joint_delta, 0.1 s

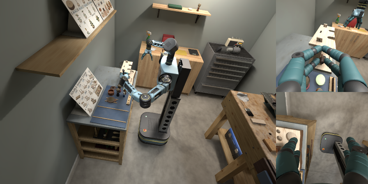R joints 90 116 -73 135 -78 103 10, 262 -421 216, 0 0 -100, -98 -17 0, 112, tips 19 -66 131, 19 66 131, -19 66 131, -19 -66 131. L joints 81 59 -87 110 -34 34 -150, 474 31 244, 12 -94 -31, -98 -17 13, 0, tips 19 6 130, 19 -7 130, -19 -13 131, -19 12 131. Torso joints 690. Base. Camera 288 1273 1155, 1 -74 -67, -99 -11 11

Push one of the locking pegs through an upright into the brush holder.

R501501501500502502500500t500499500i500499500m500500501r500500500 L391367599375544545334500t500498499i500504498m500506498r500494499 B500500500
